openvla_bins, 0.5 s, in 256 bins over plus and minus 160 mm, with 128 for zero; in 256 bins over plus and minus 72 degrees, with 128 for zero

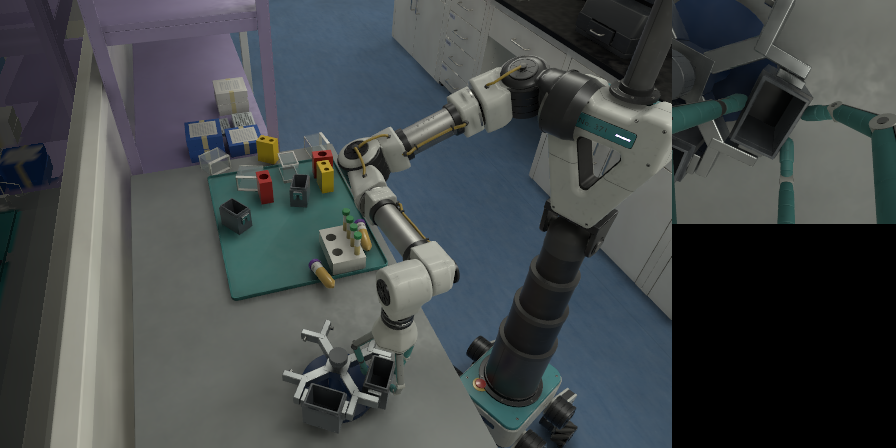R 108 321 1078, -1 74 68, 95 22 -22, 50, tips 0 -47 199, 20 13 198, -18 14 198. Base. Camera 1054, 1 -75 -66

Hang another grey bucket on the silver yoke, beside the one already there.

128 128 128 128 128 128 79 128 104 131 129 141 130 125 144 130 128 128 128
